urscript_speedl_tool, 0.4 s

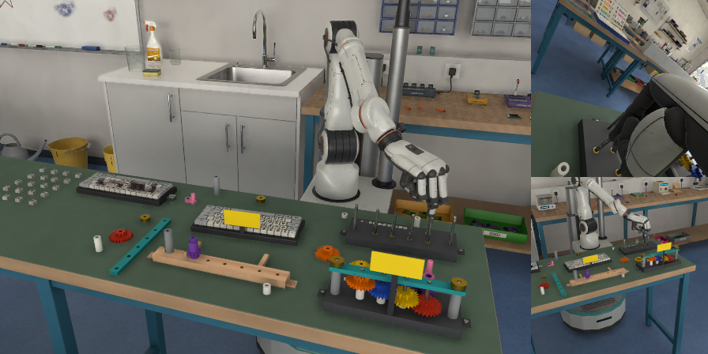R 416 573 1044, 16 96 -22, 65 -27 -71, 0, tips 30 62 114, 25 66 176, 9 62 106, -14 57 94, -31 55 85. Base. Camera 1513, 0 41 91, 100 0 0

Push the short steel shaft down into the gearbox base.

speedl(in_tool([-0.002, -0.011, 0.039, 0.00, 0.00, 0.00]), a=5)
rq_move(255)
set_thumb([0.000, 0.000, 0.000])
set_index([-0.002, 0.003, 0.000])
set_middle([0.000, 0.000, 0.000])
set_ring([0.000, 0.000, 0.000])
set_little([0.000, 0.000, 0.000])
set_base([0.000, 0.000, 0.000])
